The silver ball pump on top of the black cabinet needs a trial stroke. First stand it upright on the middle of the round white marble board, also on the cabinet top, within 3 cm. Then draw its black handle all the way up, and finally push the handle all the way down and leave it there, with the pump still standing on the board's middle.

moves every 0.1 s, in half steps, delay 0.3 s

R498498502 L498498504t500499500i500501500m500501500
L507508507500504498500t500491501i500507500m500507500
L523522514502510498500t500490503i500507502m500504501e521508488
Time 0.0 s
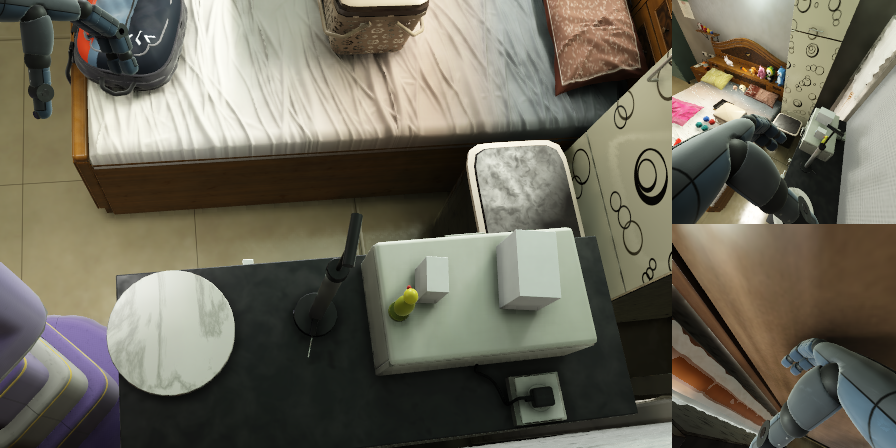C570 R412825214565567536523527407083t517489604i526592607m507592607e317834223 L463668342531573440440466427083t517511604i526408607m507408607e406689319

L538540520502516496500t500493501i500505500m500505500e544514484
L553554528503522494500i500504500m500504500e562522484
L563564529503526492500t500500499i500503499m500503499e574526488
L567568531505528492500i500504500m500504500e581530492
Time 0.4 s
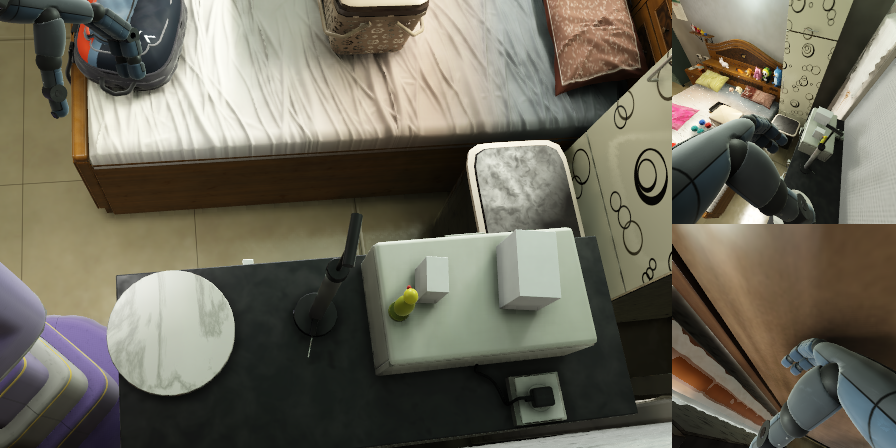C570 R411825214565567536523527407083t517489604i526592607m507592607e317834223 L467673344528574438435467431074t517503606i526414607m507414607e411691318

L563572529505526492500t500500499e587536497
L562574525503526492500t500489501i500509500m500505500e588542501
L562574521501528492500t501474500i500518499m500510500e582544506
L562576519501528492500t500493501i500505500m500502500e571542509
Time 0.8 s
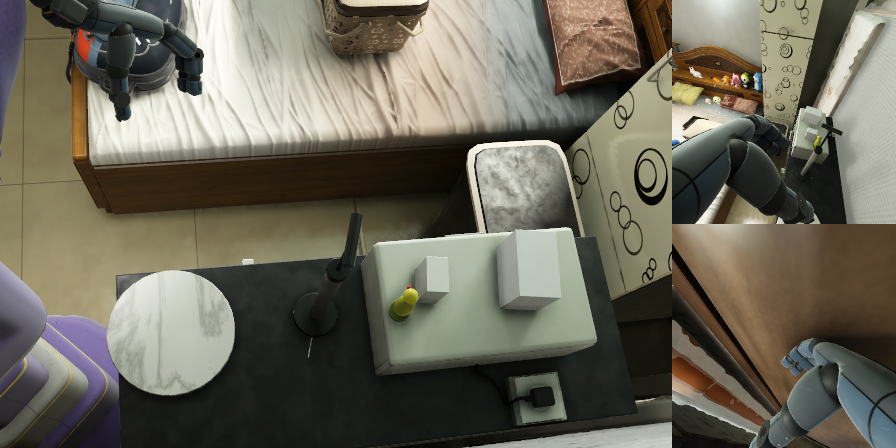C570 R412825214565567536523527407083t517489604i526592607m507592607e317834223 L480686349520574436422472443069t517502606i526418607m507418607e424695316

L561578514501524492500t500509499i500494500m500494500e557540508
L559578512501524492500e535526508
L557578508501522492500e511504509
L556578502499522492500e503496512
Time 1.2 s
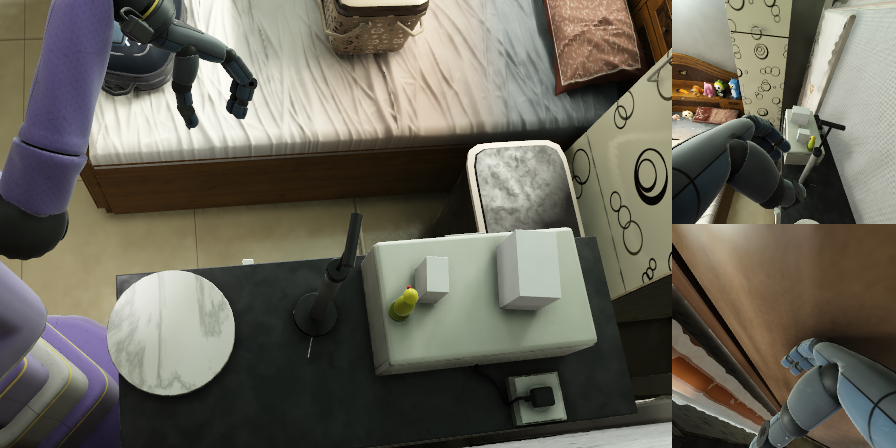C570 R412825214565567536523527407083t517489604i526592607m507592607e316834223 L496705354511574434410479462051t517491607i526424607m507424607e444706318

L553580495499520492500e517508512
L553582493497518492500
L554584487497514492500
L552584485495512491500
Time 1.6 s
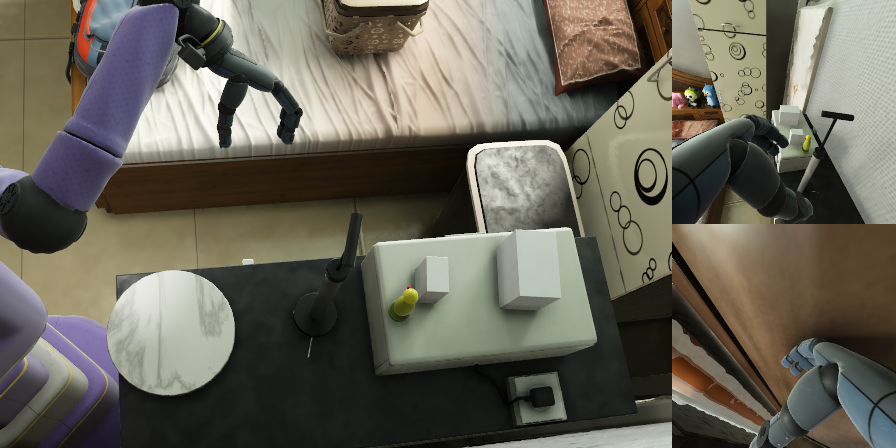C570 R411825214565567536523527407083t517489604i526592607m507592607e317834223 L509723354503573432404484478066t517500606i526419607m507419607e447708321

L548582479495510491500
L547582477493506489500
L543580472491502489500e525538495
L541578470491498491500e521538492
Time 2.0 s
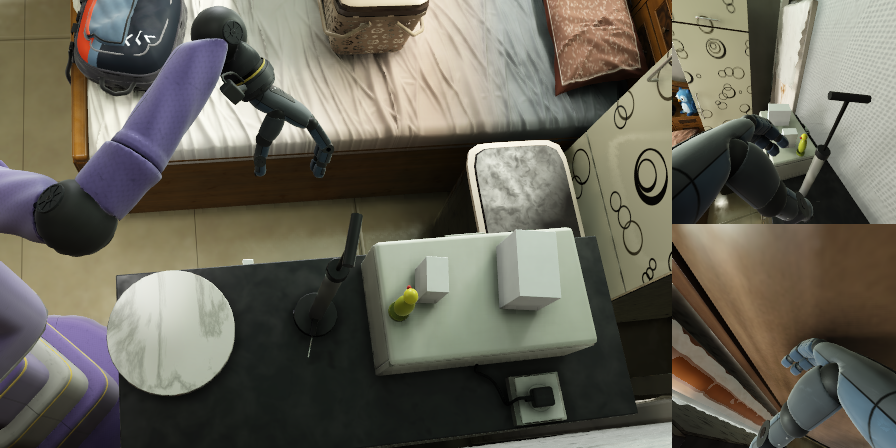C570 R412825214565567536523527407083t517489604i526592607m507592607e317834223 L521742351501571430401489488066t517500606i526419607m507419607e455716322

L539572470491496491500e517538488
L533564469491492491500
L527550475491490493500
L520536480493490493500
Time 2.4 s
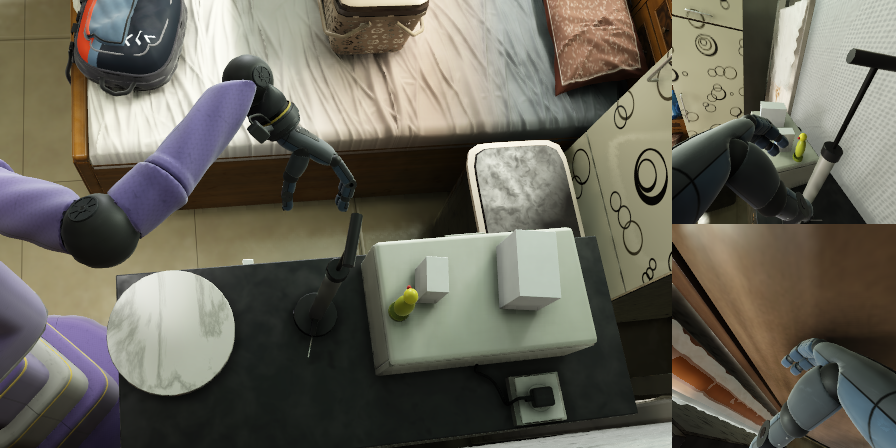C570 R412825214565567536523527407083t517489604i526592607m507592607e317834223 L531760345506566425401496489066t517500606i526419607m507419607e460725320

L511520487
L501506494498498498500
L496498500
hold
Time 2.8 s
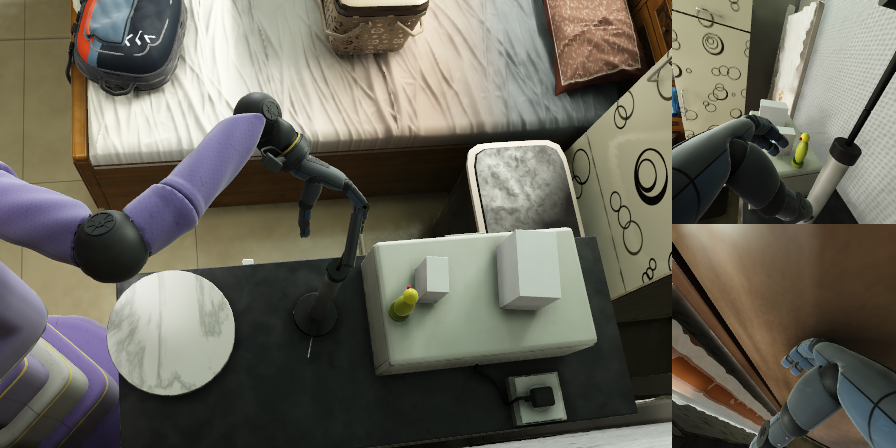C570 R412825214565567536523527407083t517489604i526592607m507592607e316834223 L537769340513562422401500483066t517500606i526419607m507419607e461730317

hold
hold
hold
L494494501
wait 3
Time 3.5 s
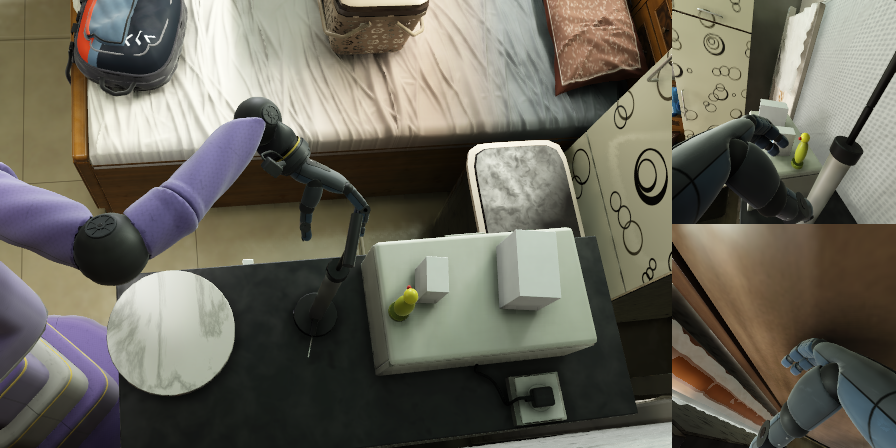C570 R412825214565567536523527407083t517489604i526592607m507592607e316834223 L537769340514561422401500483066t517500606i526419607m507419607e461730317

L496508481t500496500i500509500m500509500
L498522462
L499534448i500504500m500504500
L500538444t500496500i500503500m500503500e485518466
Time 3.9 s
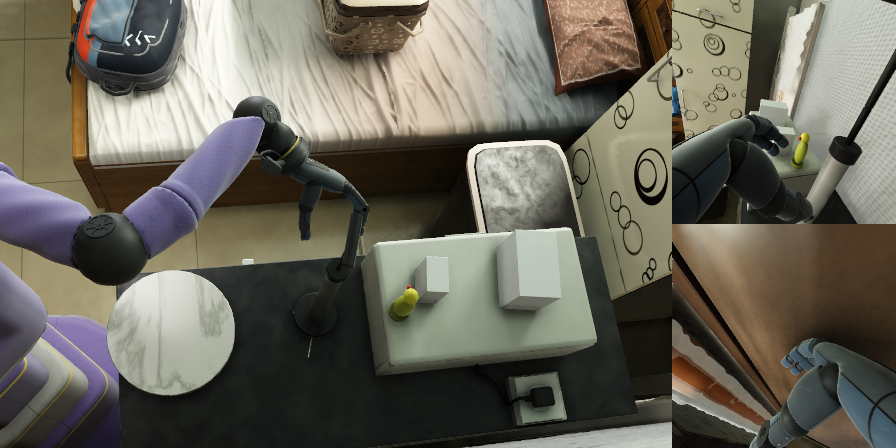C570 R412825215565567536523527407083t517489604i526592607m507592607e316834223 L537769339514561422402500483063t517499606i526421607m507421607e461730316

L499534448e486504476
L500528460t500496500e489496487
L499520472t500498500i500502499e492492495
L498514480t500488499i500509498m500505499e494494497
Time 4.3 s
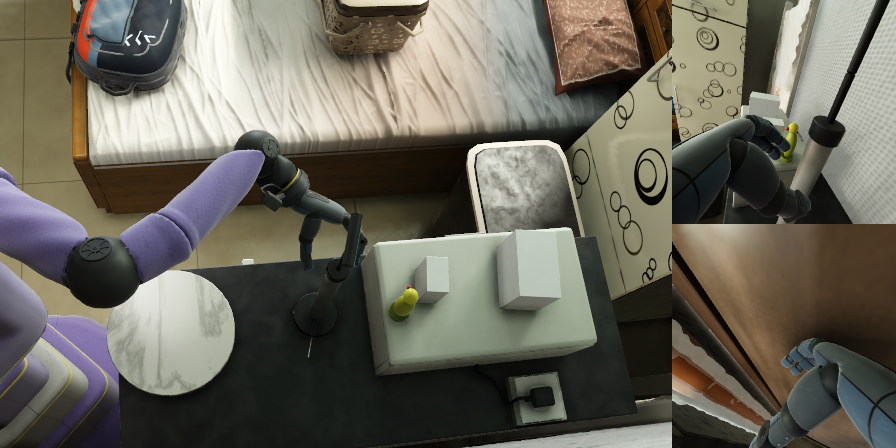C570 R412825214565567536523527407083t517489604i526592607m507592607e317834223 L538778327514561422401500483052t517495606i526427607m507427607e458733310

L499506488t500496500i500503500m500502500e498496500
Lt500501500i500498500m500498500e500502498
hold
hold
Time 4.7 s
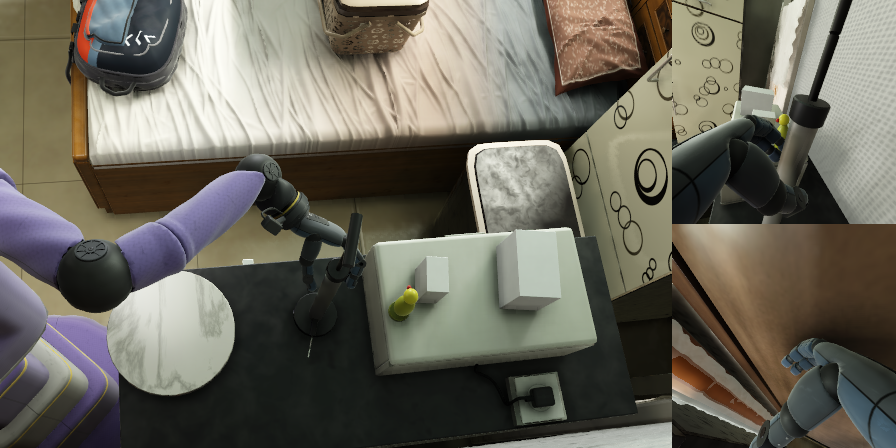C570 R412825214565567536523527407083t517489604i526592607m507592607e316834223 L538781322514561422401500483040t517487606i526432606m507432606e457732309

Lt500494500i500507500m500507500
Lt500488500i500512500m500512500
Li500512500m500512500
Lt500489500i500512500m500512500
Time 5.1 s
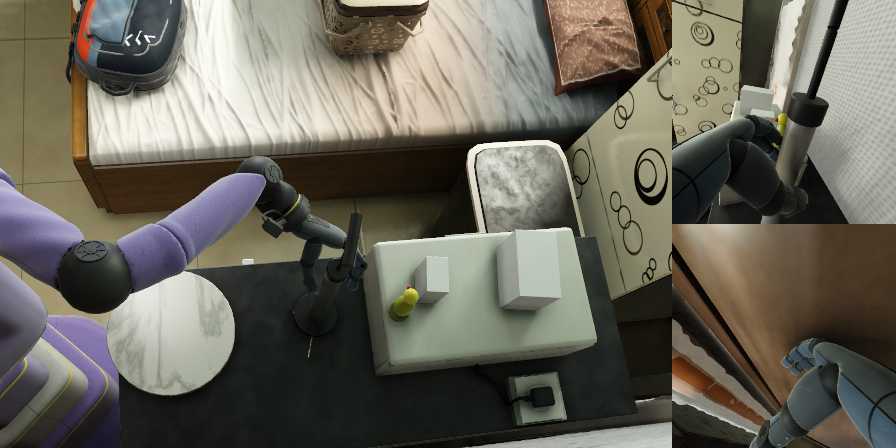C570 R412825214565567536523527407083t517489604i526592607m507592607e316834223 L538781322514561422401500483045t517490606i526430607m507430607e457732309

Li500505500m500505500
Lt500502500i500506500m500499500
Lt500489497i500507497m500504498
Lt501478493i500514494m500508497
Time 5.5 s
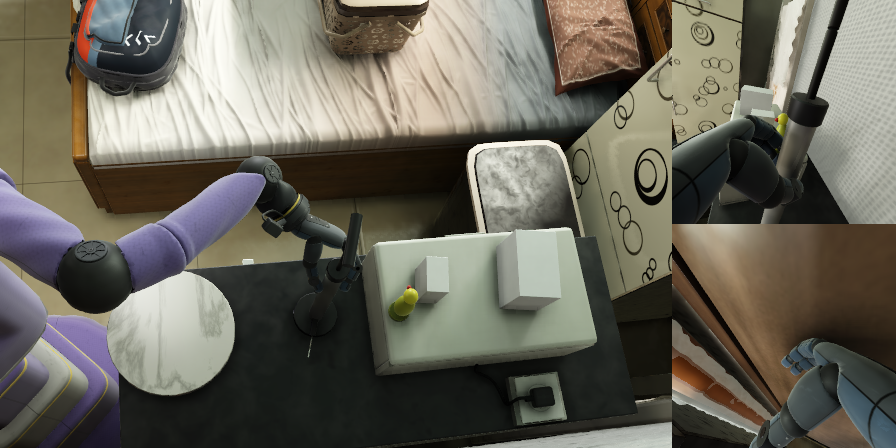C570 R412825214565567536523527407083t517489604i526592607m507592607e316834223 L538781322514561422401500483024t517482606i526442607m507442607e457732309

Lt503470489i500520491m500511496
Li500519491
L496494502t502471489i500520491m500511496
L496484502e496486504
L496472502e493474509
L494458501e488460515
L492450503e484454516
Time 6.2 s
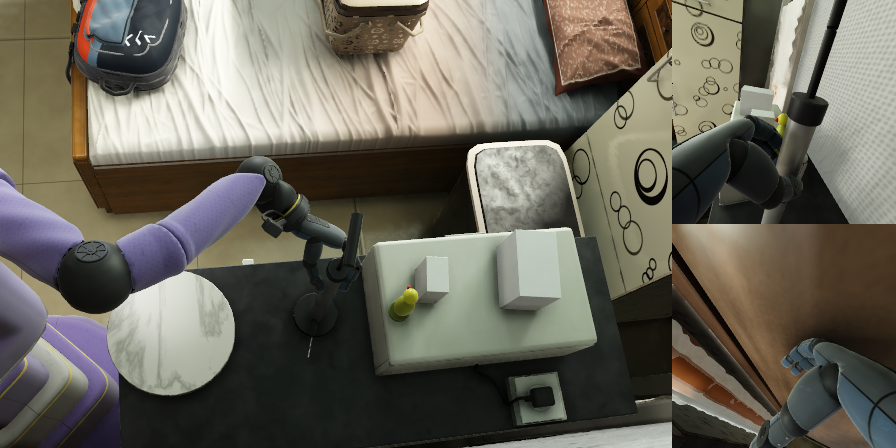C570 R412825214565567536523527407083t517489604i526592607m507592607e316834223 L538781322514562423401500483020t517479606i526443607m507443607e457731309

L488454501e482458514
L488466501e485468510
L492478499
hold
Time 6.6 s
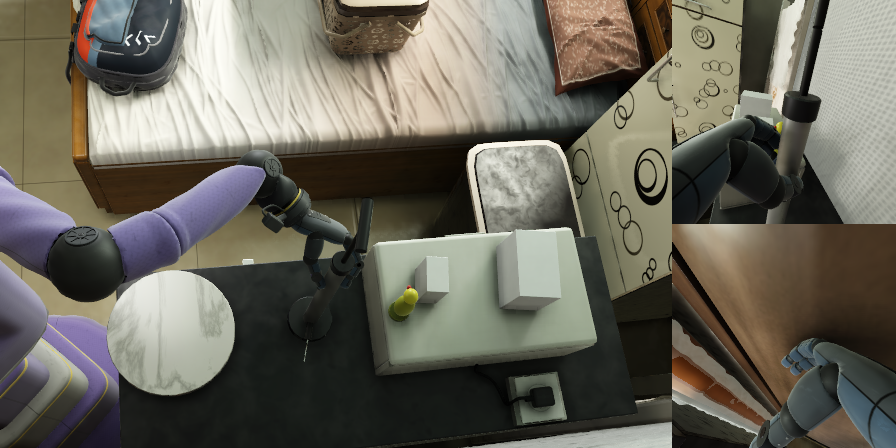C570 R412825214565567536523527407083t517489604i526592607m507592607e316834223 L538773322514561422401500483020t519478606i526443607m507443607e454722312

hold
L496496502
L492494501t500473490m500512496
L474492499500502500500e490484503
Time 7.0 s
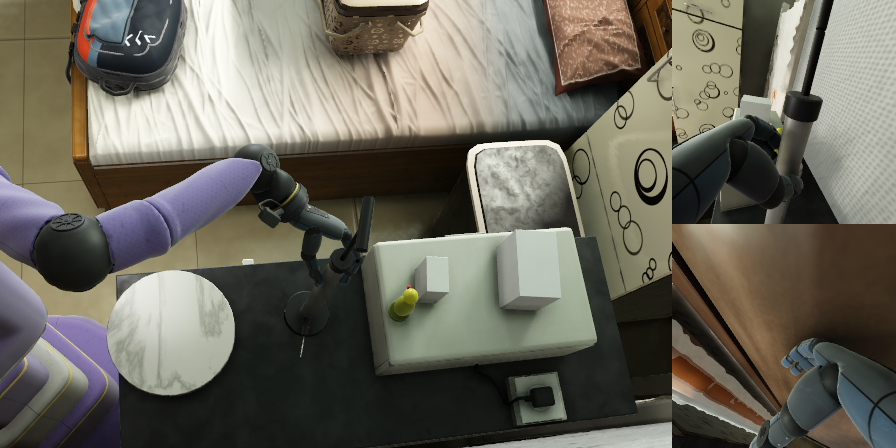C570 R412825214565567536523527407083t517489604i526592607m507592607e316834223 L537771322514561422401500483020t519478606i526443607m507443607e453720313

L452490497500506498500e477462512
L428490495500510498500e463440524
L410490493500514498500e454428535
L400488492500514498500e447426545
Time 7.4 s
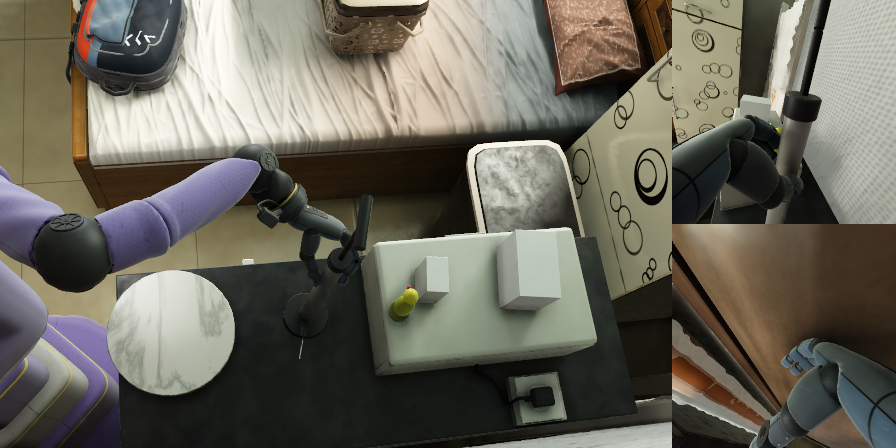C570 R412825214565567536523527407083t517489604i526592607m507592607e316834223 L534770322513562422401500484020t519478606i526443607m507443607e450716314

L398488491500514498500e444428555
L398490491500516498500t499473490e444436559
L400492492502516498500e446450551
L406494492502516498500e451462541
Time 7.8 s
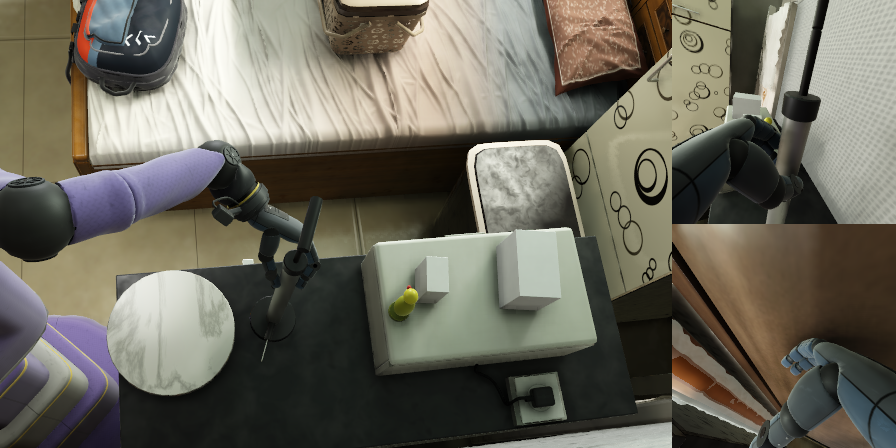C570 R412825214565567536523527407083t517489604i526592607m507592607e316834223 L515769319507561421400502493020t519478606i526443607m507443607e438700323

L412494491500516498500e455468542
L420498492500516498500e464478533
L428500495500518498500e474486517
L436504495500518496500e485492509
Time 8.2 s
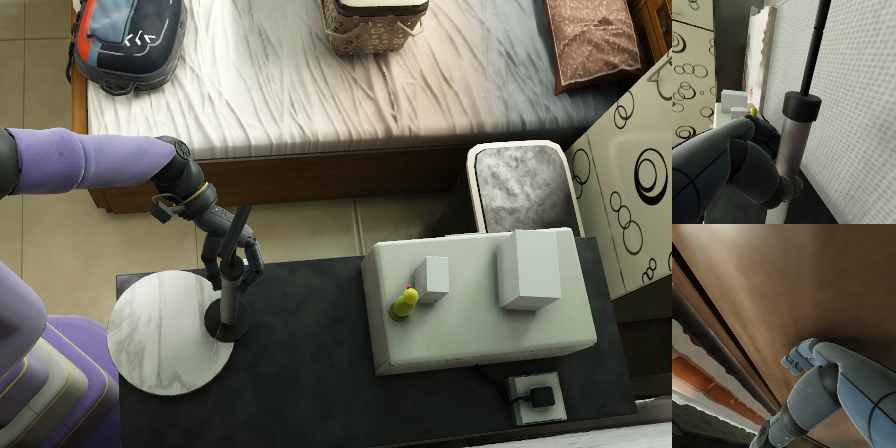C570 R412825214565567536523527407083t517489604i526592607m507592607e316834223 L494768317499562421400504505020t518478606i526443607m507443607e427690332

L444506494500518496500e493496507
L458510496500516498500e503500508
L470512499500514498500
L480516500500510498500
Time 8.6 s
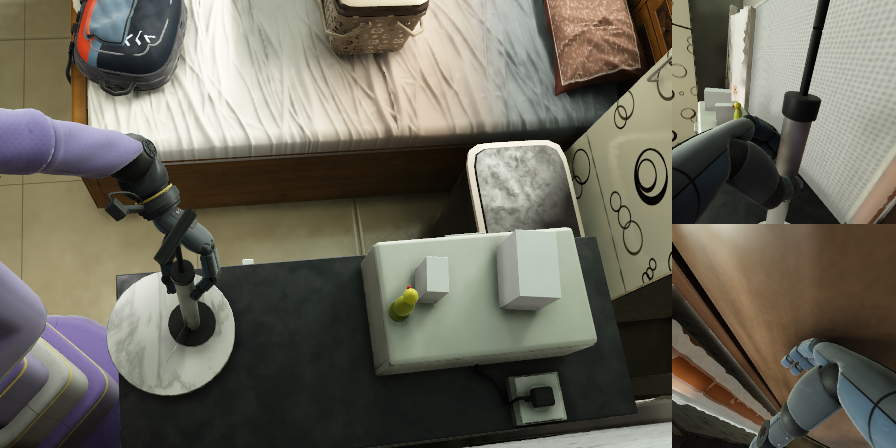C570 R412825214565567536523527407083t517489604i526592607m507592607e317834223 L479770315490562422402507517020t518478606i526443607m507443607e422688335

L486518503500504500500
L492516501
L496512502
L498506502t498473490
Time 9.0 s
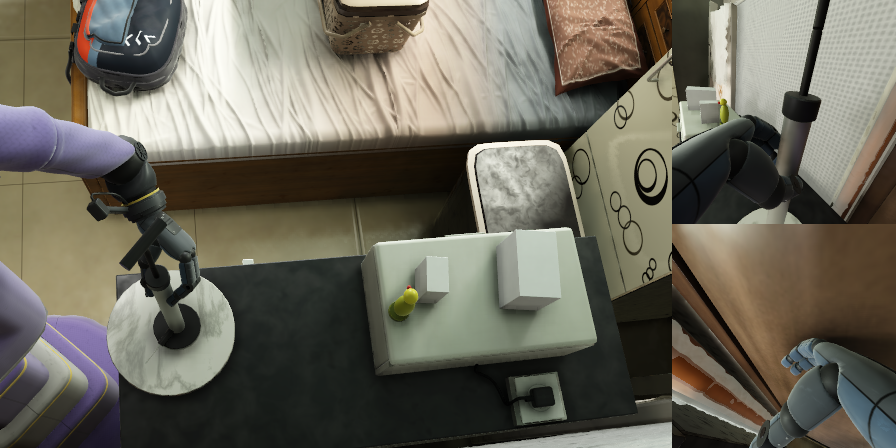C570 R412825214565567536523527407083t517489604i526592607m507592607e317834223 L474773314485563424404508526020t518478606i526443607m507443607e425688336

hold
hold
L496500502t498479493i500516493m500509497
Lt499493498i500506498m500503499
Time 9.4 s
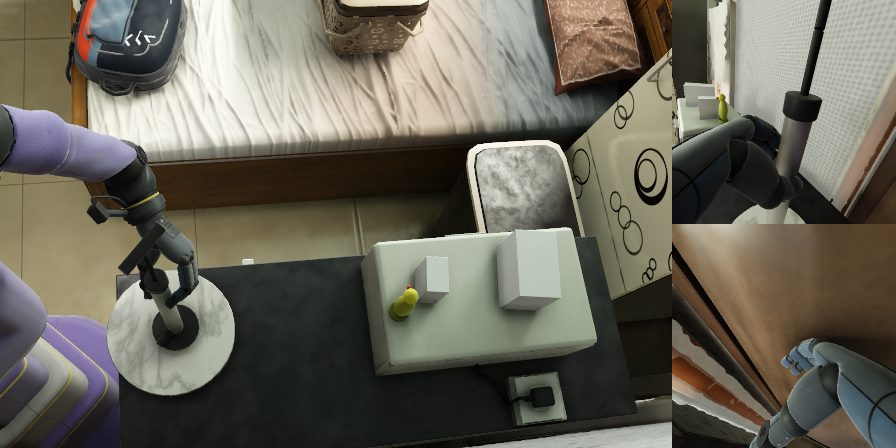C570 R412825214565567536523527407083t517489604i526592607m507592607e317834223 L474776314484562423404508526020t518478606i526443607m507443607e428690337

Lt500501500i500499500m500499500
Lt500503500i500497500m500497500
Lt500504500i500495500m500495500
Lt499513499i500487499m500486499
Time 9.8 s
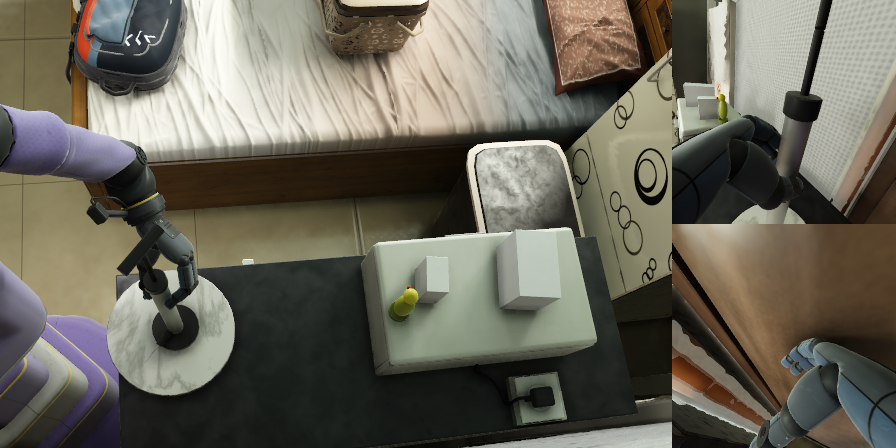C570 R412825214565567536523527407083t517489604i526592607m507592607e317834223 L473776313484562424404508526022t519480606i526442607m507442607e428690336

Lt499511500
Lt499507500m500493500
Lt499501500i500499500
Lm500501500
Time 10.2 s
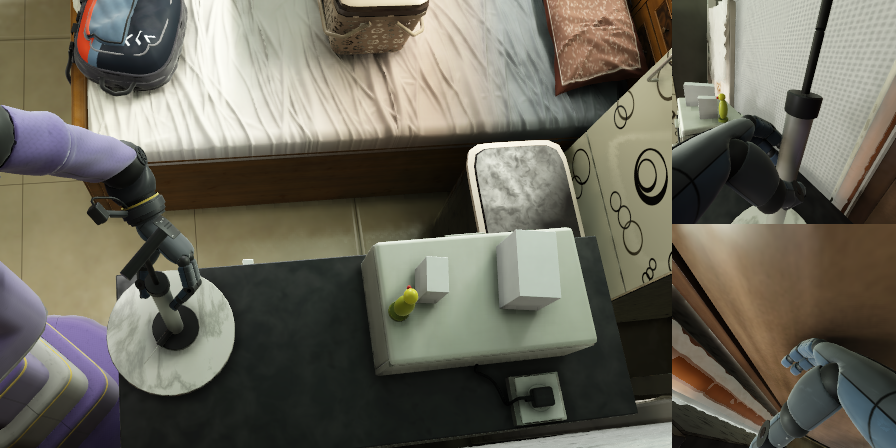C570 R412825214565567536523527407083t517489604i526592607m507592607e317834223 L473776314484563424404507526044t518490605i526430606m507430606e428690336

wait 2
L498496504
L499488514
L503476526
L514462540500506500500
L525448551502510502500e494498501
L537432550502516502500e501502490
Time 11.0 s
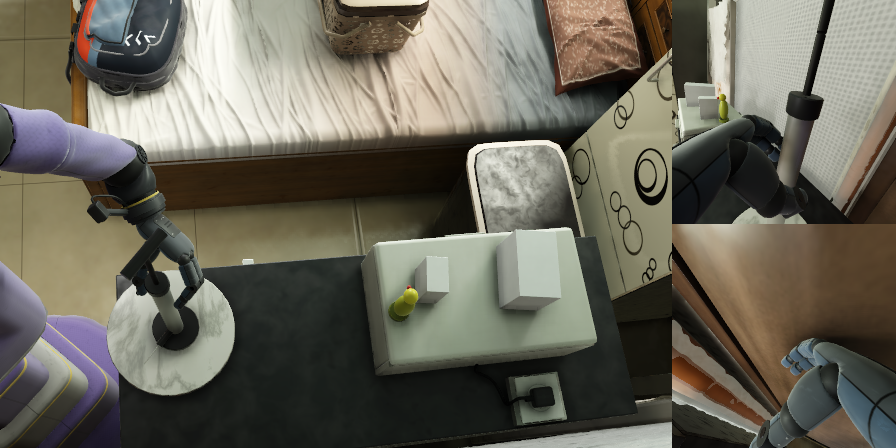C570 R412825214565567536523527407083t517489604i526592607m507592607e317834223 L474775315484563424404507526046t517491605i526429606m507429606e427689338

L546420539502520504500e510508483
L548412523502518504500e509506487
L543406511502516504500
L534400502502514502500
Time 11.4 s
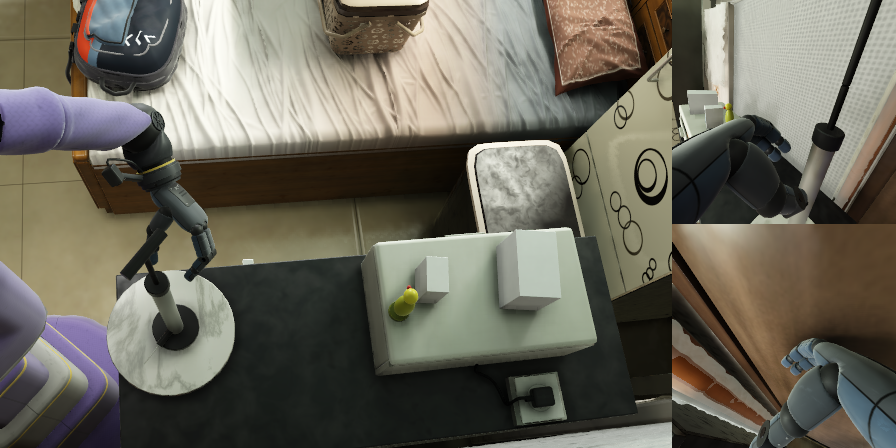C570 R412825214565567536523527407083t517489604i526592607m507592607e317834223 L480762325476563426406506535046t517491605i526429606m507429606e427689338

L525398495502512502500
L515394490500512502500
L505394488500510502500e487494509
L493396491500508502500e481490512
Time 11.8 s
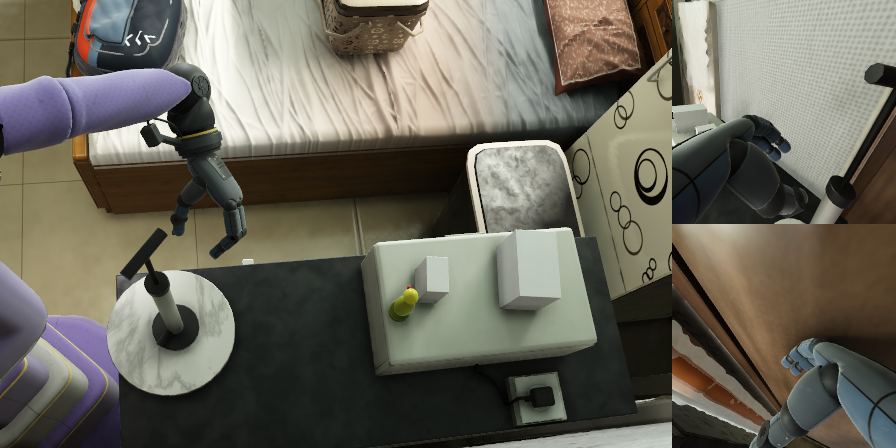C570 R412825214565567536523527407083t517489604i526592607m507592607e317834223 L490742328466564431411502546046t517491605i526429606m507429606e426689337

L480400496500508500500e477490510
L468412501500506500500e475490507
L464426502500504500500e473492509
L465444504500504502500e472490517
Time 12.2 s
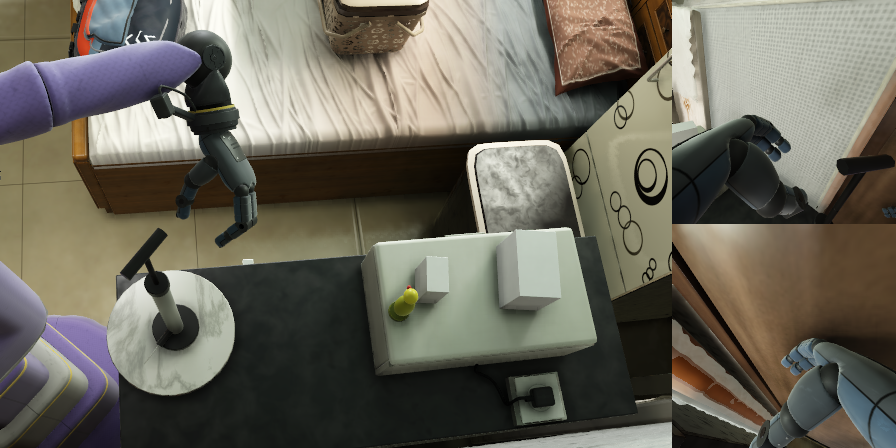C570 R412825214565567536523527407083t517489604i526592607m507592607e317834223 L490720325460563434415500552046t517491605i526429606m507429606e422687339

L469460505e478492516
L481478504
hold
hold
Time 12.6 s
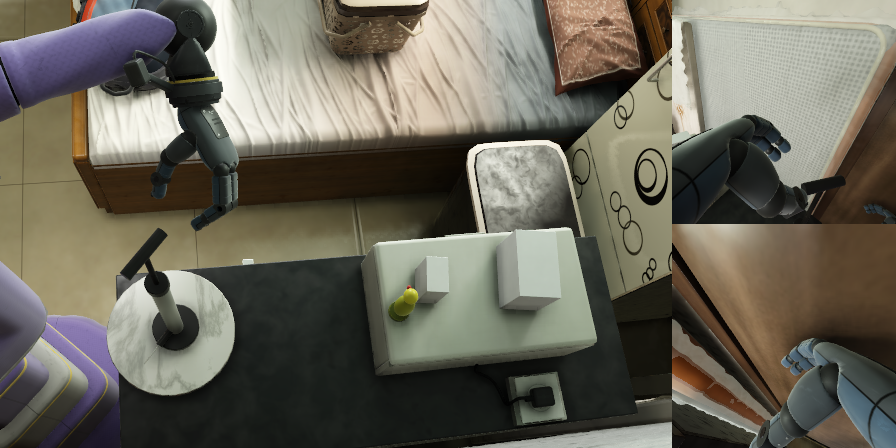C570 R411825214565567536523527407083t517489604i526592607m507592607e317834223 L484706326457563436416499555046t517491605i526429606m507429606e416685341

hold
hold
hold
L496498504
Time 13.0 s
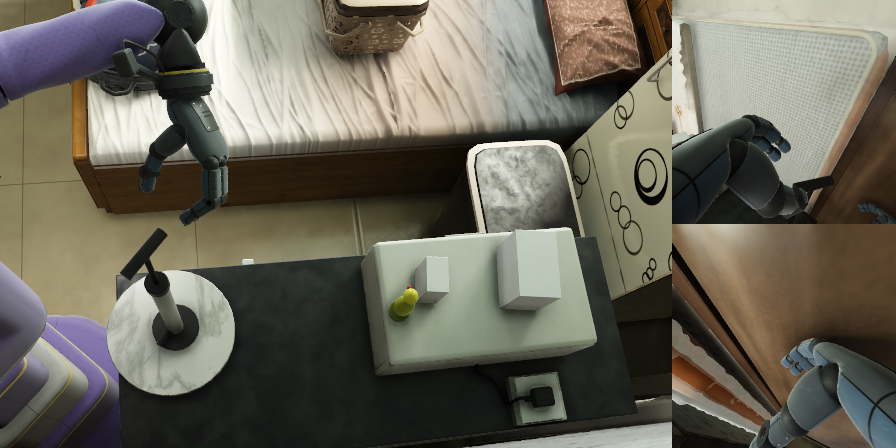C570 R412825214565567536523527407083t517489604i526592607m507592607e317834223 L483704326457563436417499555046t517491605i526429606m507429606e415685341

L496498504
hold
hold
L489512489t500494500i500505500m500505500e488496501
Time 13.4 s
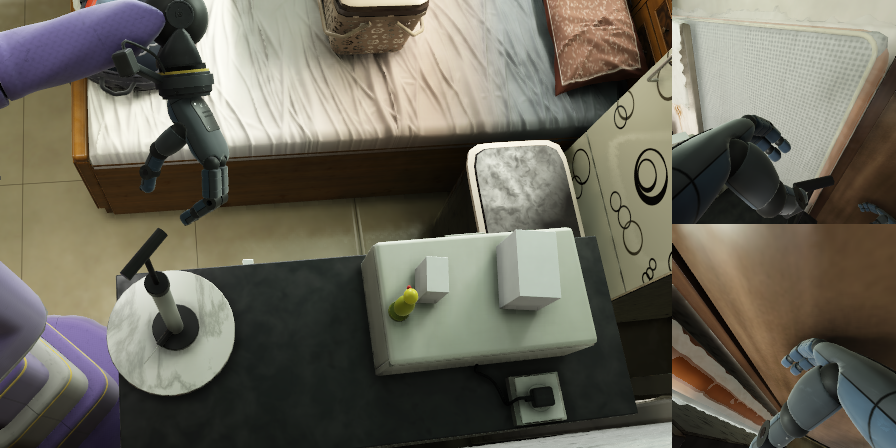C570 R412825214565567536523527407083t517489604i526592607m507592607e317834223 L482704326457563435417499555046t517491605i526429606m507429606e415685342

L480524476500502498500e476496496
L473532465i500505500m500505500e474498483
L472536461t500496500i500505500m500505500
L473532465500500500500i500502500m500501500
L479526472t500489498i500508498m500504499
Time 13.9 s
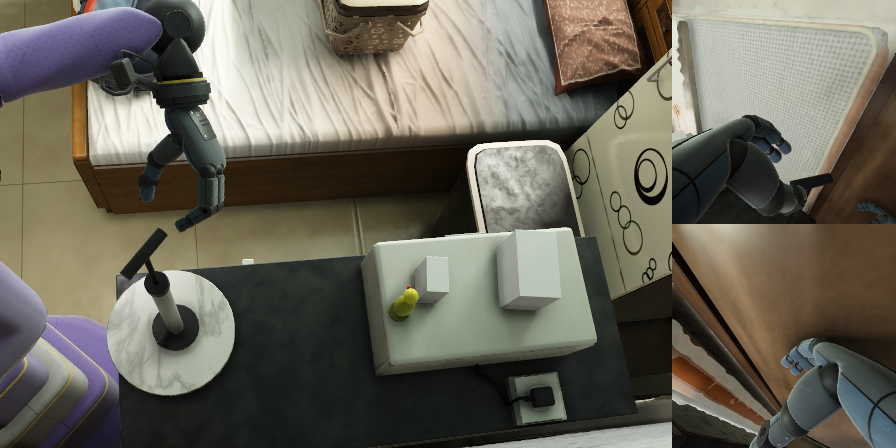C570 R412825214565567536523527407083t517489604i526592607m507592607e317834223 L480708323457563436417500556038t517486605i526433606m507433606e411684340

L484520480t500496500i500503500m500502500
L487514487t501488498i500510498m500506499
L490506495t499504501i500498501m500498501
hold
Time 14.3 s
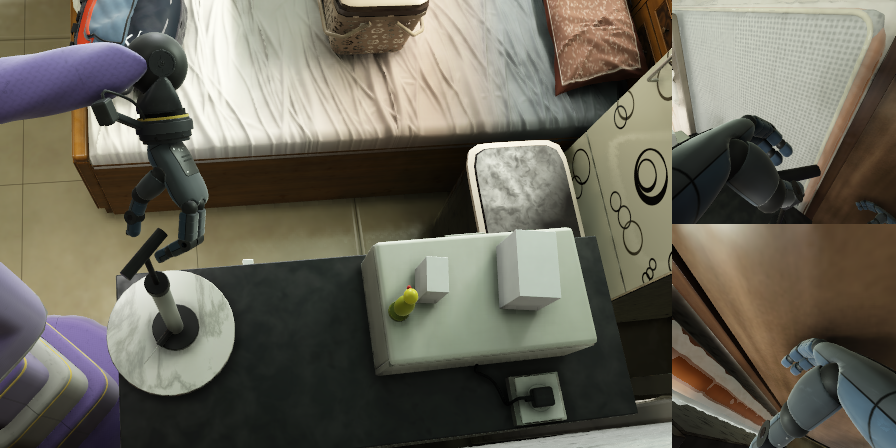C570 R412825214565567536523527407083t517489604i526592607m507592607e317834223 L476715315457563436417500556026t517479605i526438606m507438606e407685335

hold
L498498502
hold
Lt500501500
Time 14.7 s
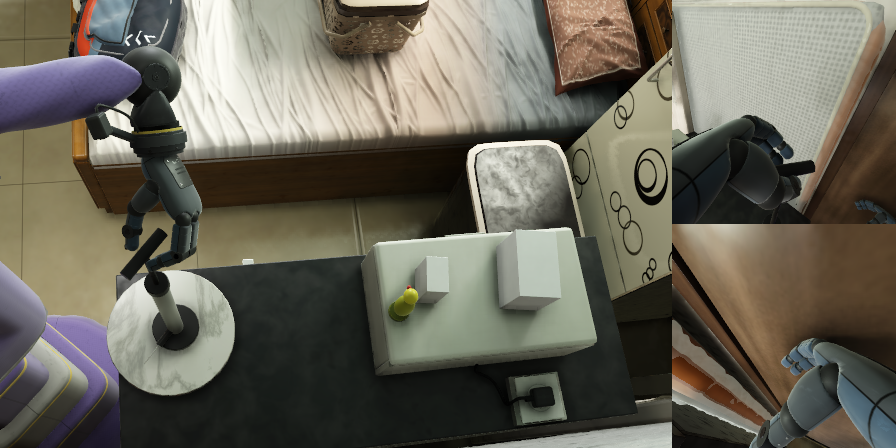C570 R412825214565567536523527407083t517489604i526592607m507592607e317834223 L475717314457563436417500556027t517480605i526438607m507438607e406685334

hold
L498498502
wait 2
Lt500495500i500505500m500505500
hold
Lt500495500i500505500m500505500
Lt500496500i500505500m500505500
Lt500496500i500505500m500505500
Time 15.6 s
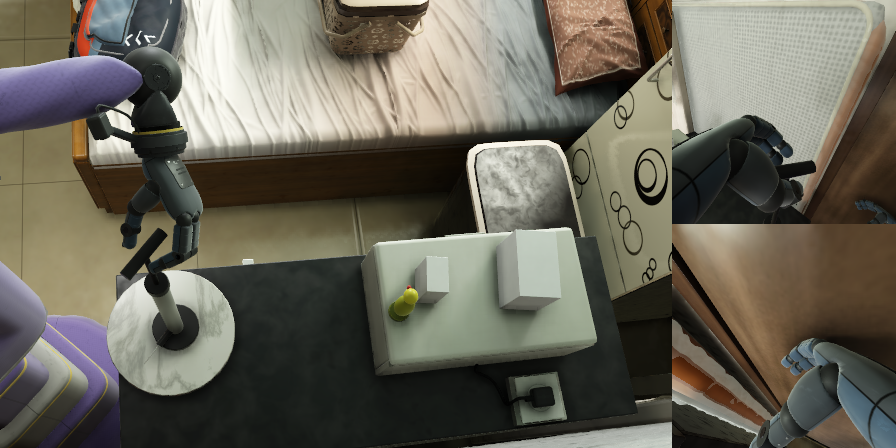C570 R412825214565567536523527407083t517489604i526592607m507592607e317834223 L475717313457563436417500556025t517480606i526439607m507439607e407685334

Li500505500m500505500
Lt500496500i500505500m500505500
Lt500499500i500503500m500503500
Lt501490497i500506497m500503498
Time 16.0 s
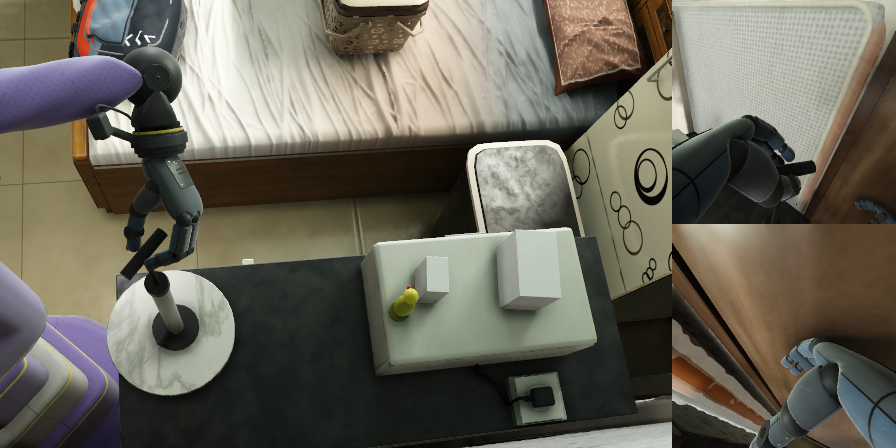C570 R412825214565567536523527407083t517489604i526592607m507592607e317834223 L475717314457563436417500556014t517475606i526446607m507446607e407685334

Lt502480492i500512493m500506496
Lt503473488i500517490m500509495
Lt503475489
Lt503475489i500518491m500510496
L498496502
hold
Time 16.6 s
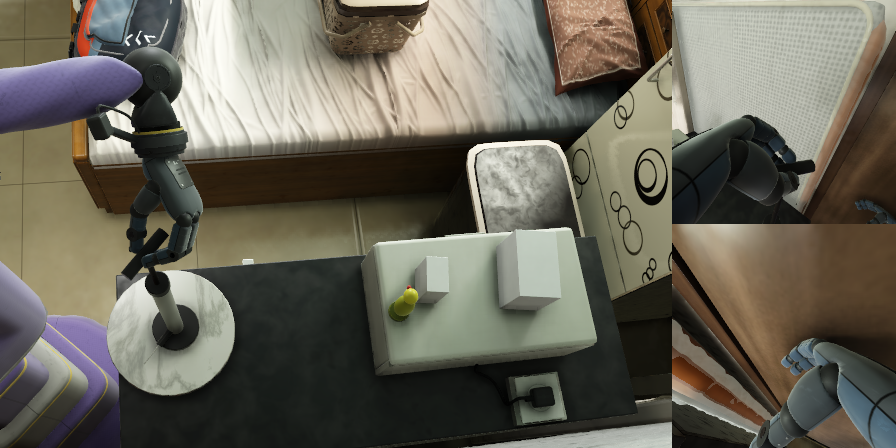C570 R412825214565567536523527407083t517489604i526592607m507592607e317834223 L475717313457563436417500556008t517472605i526449606m507449606e407685334

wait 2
L496478502
L496456502
L496438502
L496428502
L496428504
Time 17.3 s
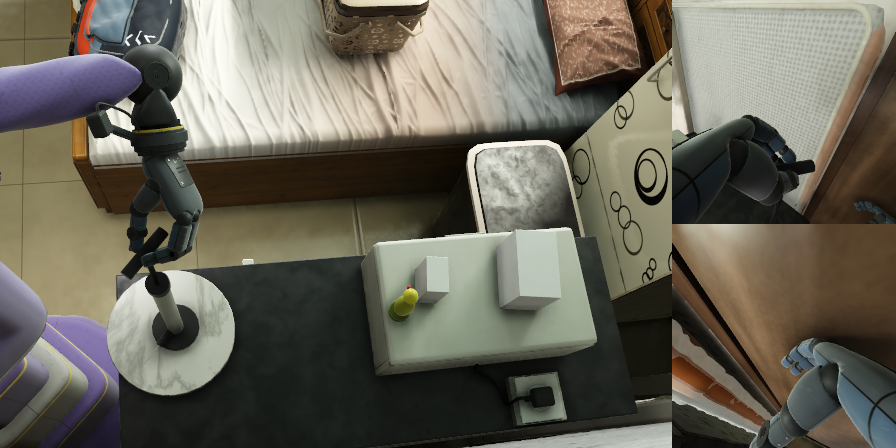C570 R412825214565567536523527407083t517489604i526592607m507592607e317834223 L475713313457563436417500556008t517472605i526449606m507449606e406685334

L496434504
L496440502
L496448502
L498458502
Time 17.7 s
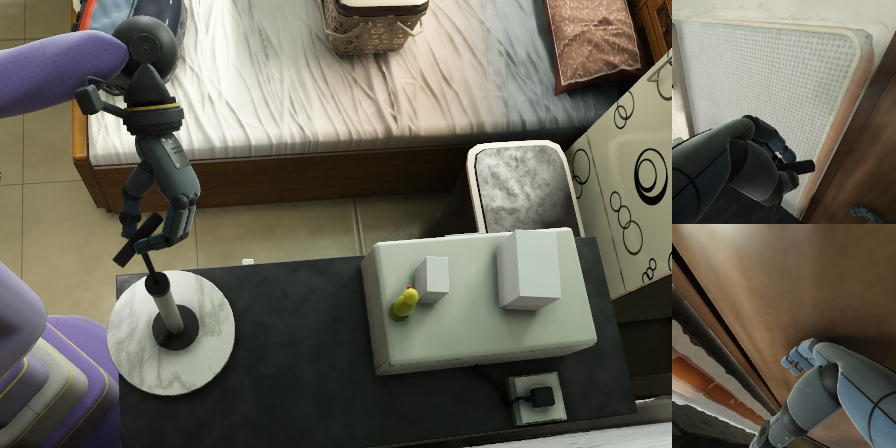C570 R412825214565567536523527407083t517489604i526592607m507592607e317834223 L475699313457564436417500556008t517472605i526449606m507449606e406684335

L498466502
L496472502
L496480502
L496488504
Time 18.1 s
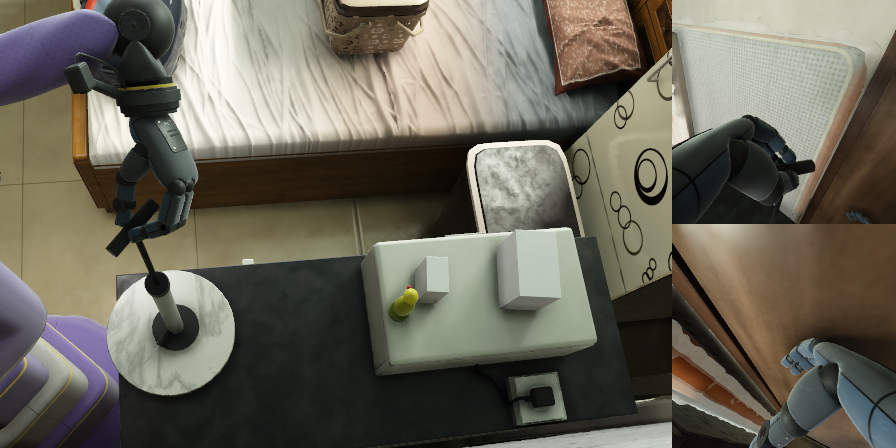C570 R412825214565567536523527407083t517489604i526592607m507592607e317834223 L475689313457563436417500556008t517472605i526449606m507449606e408684337

hold
hold
hold
L498518502
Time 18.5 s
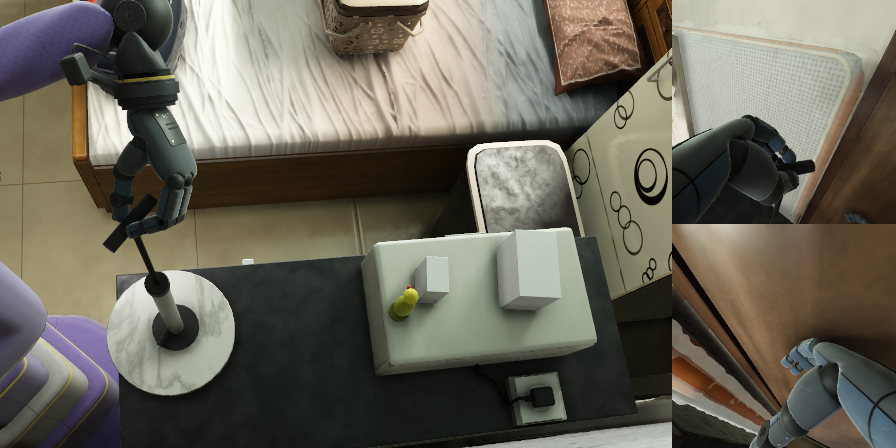C570 R412825214565567536523527407083t517489604i526592607m507592607e317834223 L475687314457563436417500556008t517472605i526449606m507449606e408684337

L498542502
L498564500
L498576500e491502485
L500582502e493500491
L500582504e496500496
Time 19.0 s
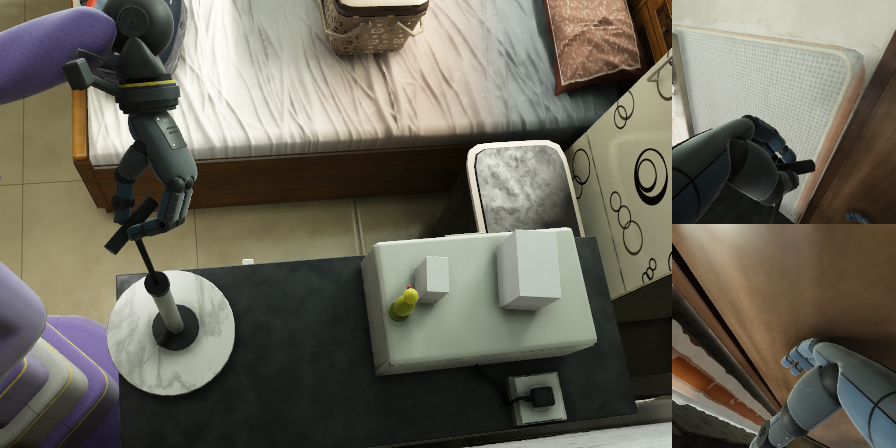C570 R412825214565567536523527407083t517489604i526592607m507592607e317834223 L475693314457563435417500556008t517472605i526449606m507449606e407685335

L498578502e500500498
L498570502e504500500
L498560502e506500503
L498554502e508500505
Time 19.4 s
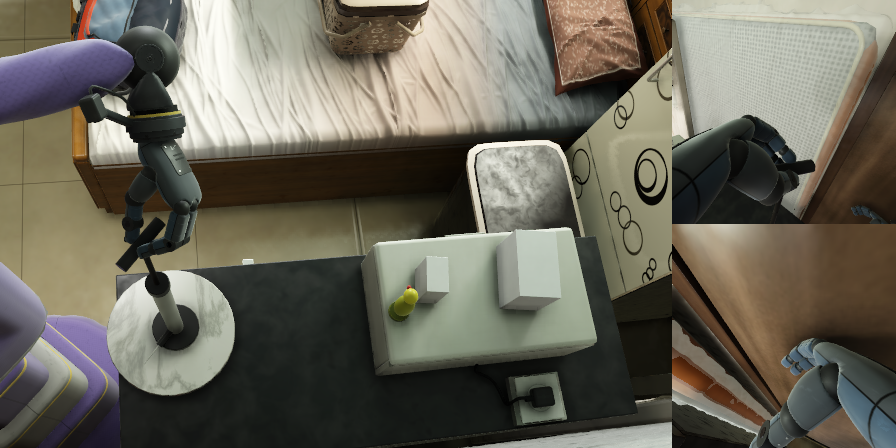C570 R412825214565567536523527407083t517489604i526592607m507592607e317834223 L475711313457563435417500556008t517472605i526449606m507449606e406685334

L498544504e508500505
L498534504e508500505
L498524502e506500505
L498518502e506500503
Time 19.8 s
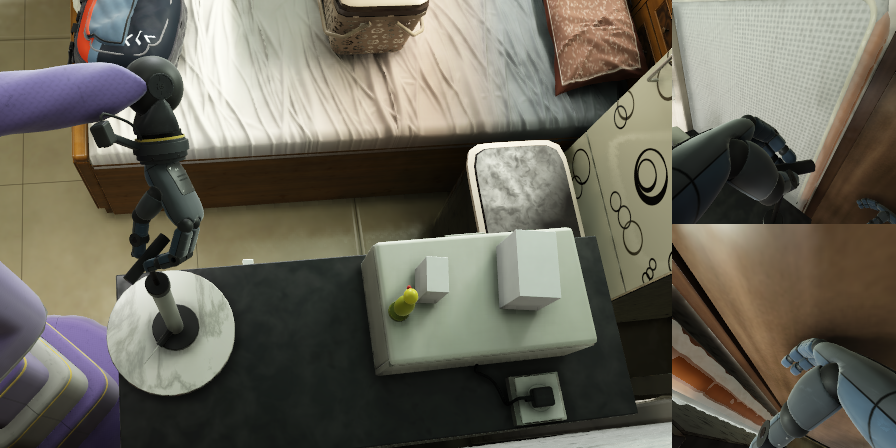C570 R412825214565567536523527407083t517489604i526592607m507592607e317834223 L475724313457563436417500556008t517472605i526449606m507449606e408684335

L498508502e504500500
hold
hold
L498502502t500487496i500509496m500505498
